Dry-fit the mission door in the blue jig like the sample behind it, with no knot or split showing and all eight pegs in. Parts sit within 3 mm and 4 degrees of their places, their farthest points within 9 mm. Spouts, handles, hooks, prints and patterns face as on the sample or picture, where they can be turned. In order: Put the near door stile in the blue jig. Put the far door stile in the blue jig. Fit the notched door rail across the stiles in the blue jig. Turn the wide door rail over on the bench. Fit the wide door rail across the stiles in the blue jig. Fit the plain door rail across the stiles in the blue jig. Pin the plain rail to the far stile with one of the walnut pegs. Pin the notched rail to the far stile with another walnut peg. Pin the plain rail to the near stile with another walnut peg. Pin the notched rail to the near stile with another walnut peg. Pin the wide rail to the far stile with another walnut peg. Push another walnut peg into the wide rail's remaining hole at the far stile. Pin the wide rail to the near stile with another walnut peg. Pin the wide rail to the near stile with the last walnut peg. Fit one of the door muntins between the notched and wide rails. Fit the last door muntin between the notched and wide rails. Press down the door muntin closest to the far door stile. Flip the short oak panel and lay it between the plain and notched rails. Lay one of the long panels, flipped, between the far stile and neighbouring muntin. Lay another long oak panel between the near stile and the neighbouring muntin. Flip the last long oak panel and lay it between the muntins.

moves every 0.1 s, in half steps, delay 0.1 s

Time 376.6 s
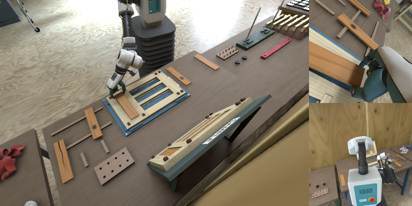C552 R438666397502600499419501442031t515516624i515579625m506544567r490541559l478541553e449652485

R499526504
R500512502
hold
hold
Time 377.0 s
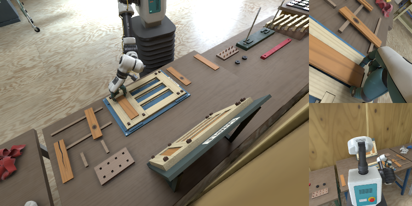C552 R437673398500600500419500442031t515516624i515579625m506544567r490541559l478541553e449653487

R502496502
hold
hold
hold
R500496500
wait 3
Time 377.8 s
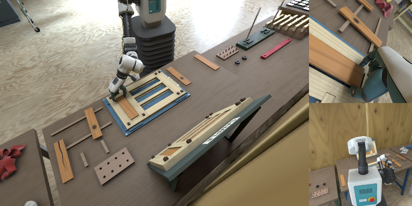C552 R437673397500600500419500442031t515516624i515579625m506544567r490541559l478541553e449653487

R500496508500502500500
R501496513
R499498514500502500500
R497496514
R495496511
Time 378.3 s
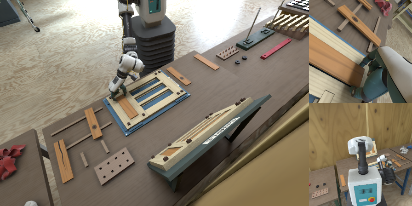C552 R437673399500600500418500443031t515516624i515579625m506544567r490541559l478541553e448654488

R496496509
R496496507
hold
hold
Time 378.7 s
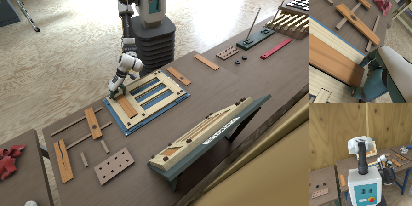C552 R436673401500600500418500443031t515516624i515579625m506544567r490541559l478541553e447655489

hold
R502496502500498500500
hold
R503498503500496500500
R503498503500496500500
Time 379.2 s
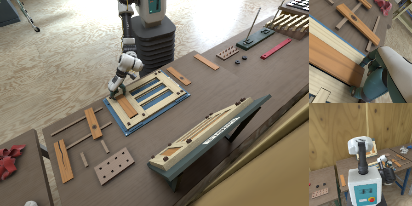C552 R436673401500600500419500442031t516516624i515579625m506544567r490541559l478541553e447655489

hold
hold
R504496499
R507496497
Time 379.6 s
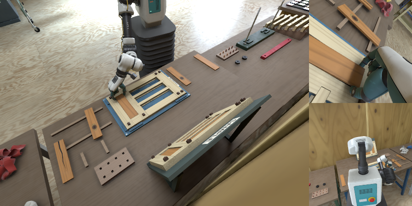C552 R436673401500600500419500441031t516516624i515579625m506544567r490541559l478541553e447655489

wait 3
Rt500504500i500496500
Rt500501500i500498500
Rt500499500i500501500
Rt500497500i500503500
Rt500496500i500504500
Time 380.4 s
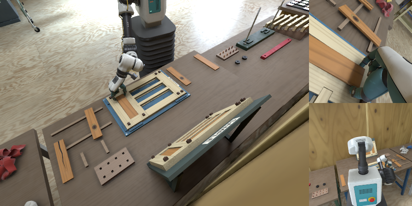C552 R437673400500600500420500441033t516514624i515580626m506544567r490541559l478541553e448655489

Ri500504500
hold
hold
R502494502
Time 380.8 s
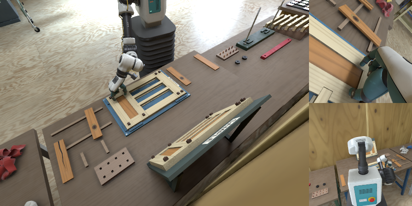C552 R437673400500600500420501441038t516511624i515584626m506544567r490541559l478541553e448655489

R502482502
R498466500t500499500i500499500m500500501r500500501l500500501
R481462494m500500504r500500502l501498503
R458468485500502500500m500500506
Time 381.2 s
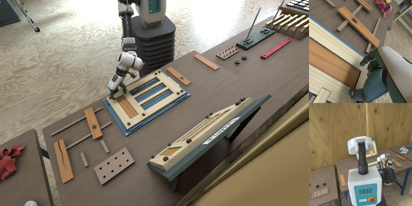C552 R436669400500600500420501441038t516511624i515584625m506544567r490541560l478541554e448654488

R426482472500506500500r500500502l501499503
R400490460500510500500m500500503r500500502l500500502
R382494452498510500500m500500502l500500502
R378494451498510502500r500500502l500500502
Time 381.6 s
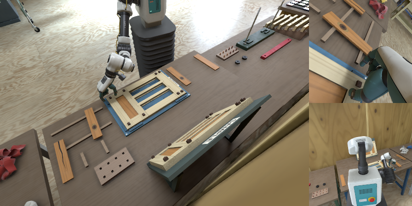C552 R421667393501600501417501444039t516510624i515584626m506543573r490541562l479539557e439649483

R379494453498508502500r500500502l500500502
R387496457500508502500
R407502465498508500500r500500502
R434508475r500499501
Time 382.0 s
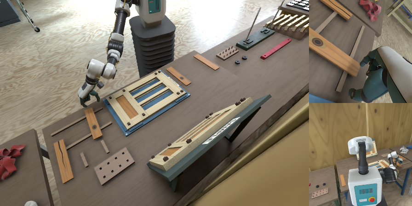C552 R397667383500600501414501449039t516510624i515584626m506543574r490541565l479539559e428639475

R466520486498502502500
R489524495r500499501
R502520502
hold
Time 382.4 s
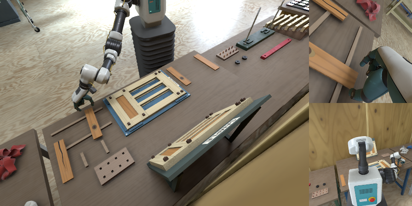C552 R390672380500600500413500451039t516510624i515584626m506543574r490540566l479539559e427634472

hold
hold
R503506503
R503516503
R503524505
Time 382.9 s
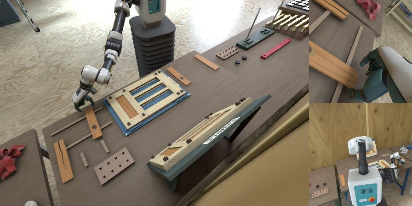C552 R390672380500600500413500451039t516510624i515584626m506543574r490540566l479539559e427634472

R501524504500502500500
R501522504
R500514502
R500506502
